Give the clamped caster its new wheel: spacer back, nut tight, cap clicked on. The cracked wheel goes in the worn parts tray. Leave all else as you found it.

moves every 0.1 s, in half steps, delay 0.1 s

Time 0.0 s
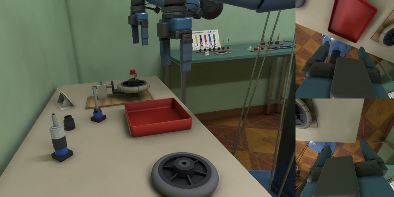C521 R489531510500600500457500590094e561496486 L517538406500600500457500590094e594491389

hold
B500497500
B502488500
B503476500
B505465500
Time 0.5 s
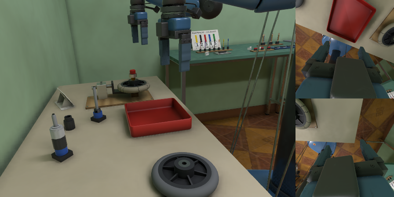C521 R487531512500600501457499590094e560496488 L515537408499600500457499590094e593491390

B506457500
B507452500
B507450500
B506450500
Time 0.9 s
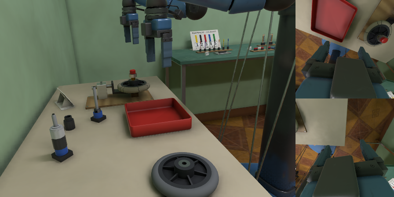C521 R474532533500600500457500590094e547496508 L502538428500600500457500590094e580491410

B506453500
B505460500
B504468500
B503478500
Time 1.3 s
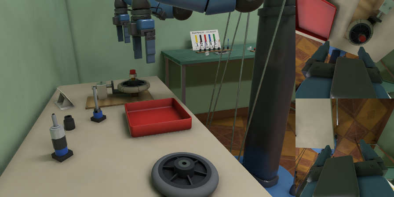C521 R464532549500600500457500590094e537496524 L492538444500600500457500590094e570491426

B502489500
hold
hold
hold
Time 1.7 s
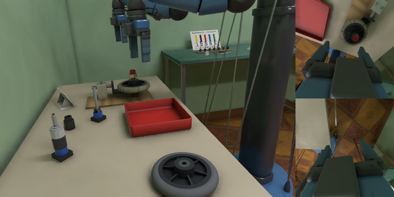C521 R463531550500600500457500590094e535496526 L491538446500600500457500590094e568491428

hold
hold
R498504500500500500460 L498500500 B500500500
R505504475500500500460 L505500475
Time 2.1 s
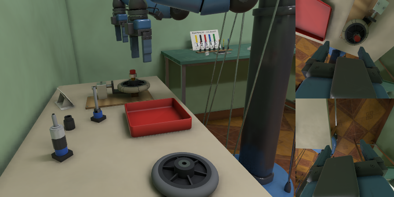C521 R463532550500600500457500590094e536496525 L491538445500600500457500590094e568491428

R513502444500500500460 L515500444
R520504415 L522498415
R522506399500500500460 L524498400
R521510397500500500467 L523500396
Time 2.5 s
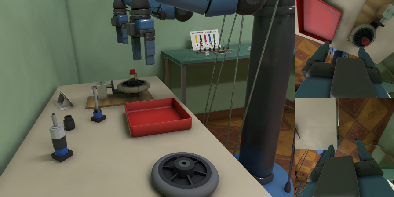C521 R466533533500600501457499590057e542498520 L495537428500600500457500590094e573494422

R520512399 L524502398
R520512399 L522500399
R520510397 L522500401
R519510397 L520500415
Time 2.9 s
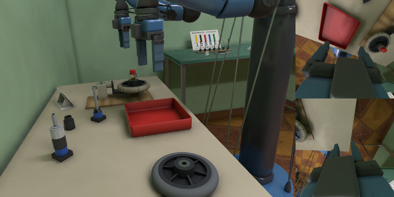C521 R471535510500600501457499590038e548499516 L500538406500600500457500590094e578495416

R521510397 L516500432
R521510395 L510498454
R519510397 L505498475
R519510397 L503500492
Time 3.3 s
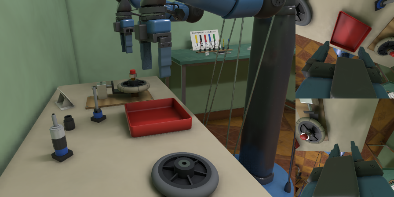C521 R476538487500600501457499590038e549499513 L503537394500600500457500590094e579495413

R520510397
R519510397
R520510399
R516506415
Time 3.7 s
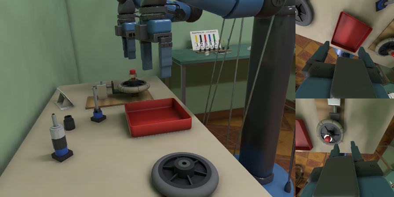C521 R480540467500600501457499590038e546499509 L503538394500600500457500590094e579495413

R511504438
R505502461 L500498500
R504502479
R501500490
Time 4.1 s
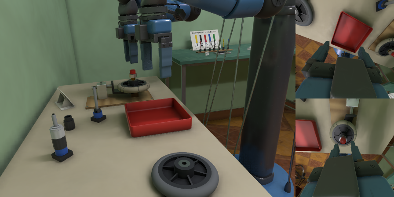C521 R482541455500600501457499590038e544497503 L503538394500600500457500590094e579495413

R501500496
L500500500
hold
hold
R500518500
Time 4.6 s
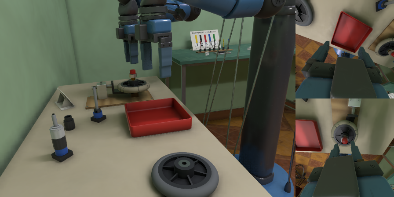C521 R482541454500600500457500590038e543497503 L503538394500600500457500590094e579495413

R500536500
R502538500
R502530500
R500522500
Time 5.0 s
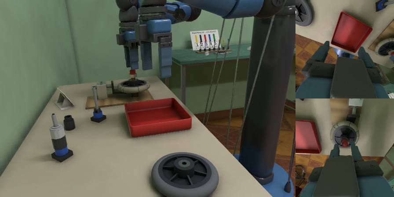C521 R482547454500600500457500590038e544498503 L503538394500600500457500590094e579495413

R500516500
hold
hold
R500500502500500500462
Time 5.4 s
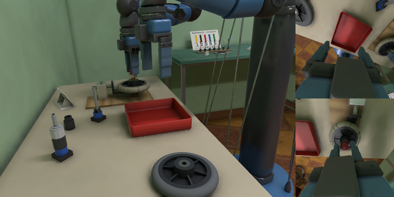C521 R482551454500600500457500590038e544498504 L503538394500600500457500590094e579495413

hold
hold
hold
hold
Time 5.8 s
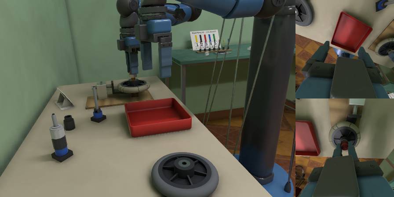C521 R482551454500600500457500590020e544498504 L503538394500600500457500590094e579495413

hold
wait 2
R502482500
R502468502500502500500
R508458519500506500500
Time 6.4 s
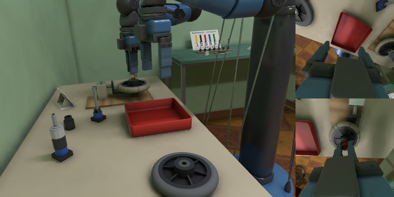C521 R482548454500600500458500591020e544498504 L502538394500600500457500590094e579495413

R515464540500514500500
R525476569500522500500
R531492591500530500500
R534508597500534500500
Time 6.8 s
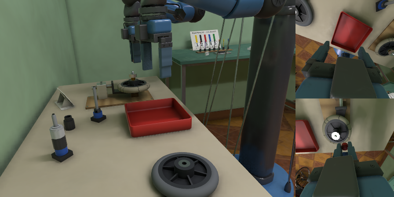C521 R487542468500600500473500596020e553500512 L503538394500600500457500590094e579495413

R531524589500534500500
R525554569502536500500
R518582548502536500500
R509598527500534500500
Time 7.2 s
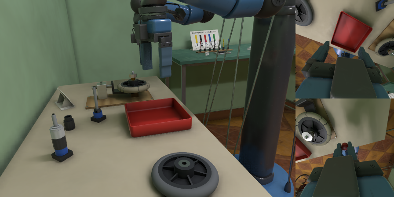C521 R493554484500600500500500600020e564500519 L503537394500600500457500590094e579495413

R504600514500530500500
R503586506500520500500
R500566502500510502500
R500540500
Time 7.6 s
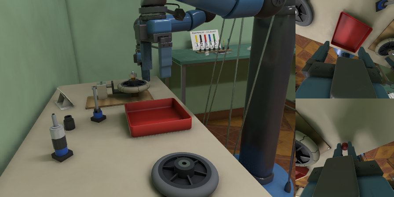C521 R493573486500600500517500599020e565500519 L503538394500600500457500590094e579495413

R502520500
R500508498
hold
hold
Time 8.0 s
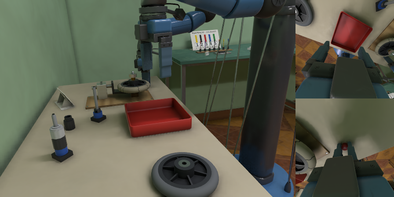C521 R493576486500600500517500599020e564500519 L503538394500600500457500590094e579495413

hold
R500502500500500500517
hold
hold
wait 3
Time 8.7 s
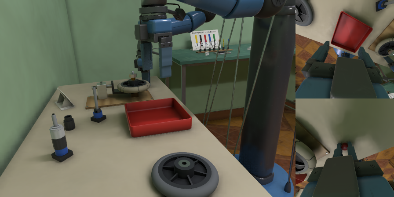C521 R493576486500600500517500599034e564500519 L503538394500600500457500590094e579495413

hold
hold
R500484500500504500509
R500458500500512500500
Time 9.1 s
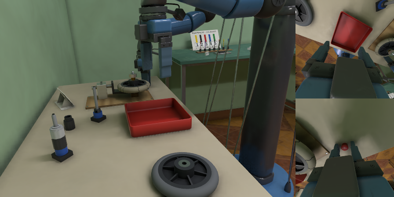C521 R493576486500600500517500598044e564500519 L503538394500600500457500590094e579495413

R500430500500534500500
R500410498500566500500
R497402490500588498500
R493404477500598498500
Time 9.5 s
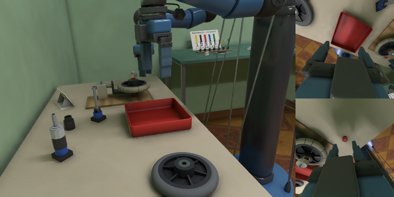C521 R493556485500600500559500581046e565500519 L503537394500600500457500590094e579495413

R485424460500602500500
R476452438500602500500
R472476423500602498500
R469492415500602498500
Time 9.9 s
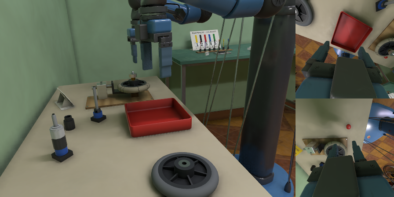C521 R489545472500600500599500516046e556500514 L503538394500600500457500590094e579495413

R469502415500596500500
R472512419500586500500
R478524436500570500500
R488536467498550500500
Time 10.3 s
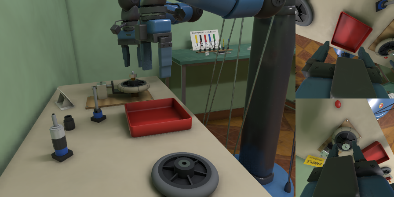C521 R482548455500600501588500453046e544498504 L503538394500600500457500590094e579495413

R497538490498530500500
R500528500498514502500
R500516502500504502460
R502508502500500500460
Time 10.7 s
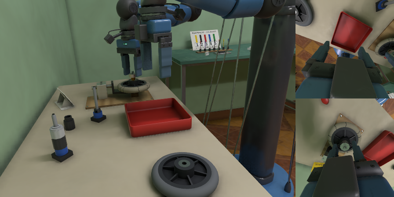C521 R482554454500600500581500441046e544498504 L503538394500600500457500590094e579495413

R500500500500500500460
R500498500500500500460
R500500500500500500471
hold
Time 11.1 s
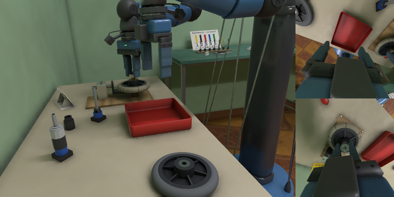C521 R482554454500600500581500441028e544498504 L503538394500600500457500590094e579495413

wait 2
R500498500500450500500
R498498498500402500500
R498498498500384500500
R498498498498384500500
